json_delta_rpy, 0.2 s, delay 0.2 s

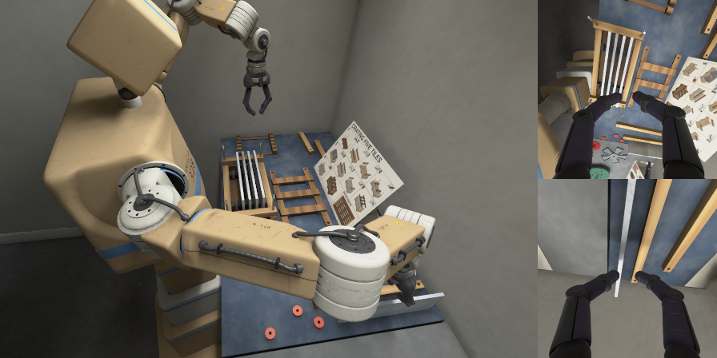R 522 -451 166, 31 -5 -95, 15 99 -1, 22, tips 0 -20 146, 0 19 147. L 385 205 392, 0 0 -100, 100 3 0, 14, tips 0 16 146, 0 -15 146. Base. Camera 85 -578 821, 30 67 -68, 92 -39 2

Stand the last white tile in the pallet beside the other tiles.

{"right": {"position": {"x": 0.7, "y": -0.8, "z": -0.6}, "rotation": {"roll": 0.1, "pitch": 0.0, "yaw": -0.3}}}
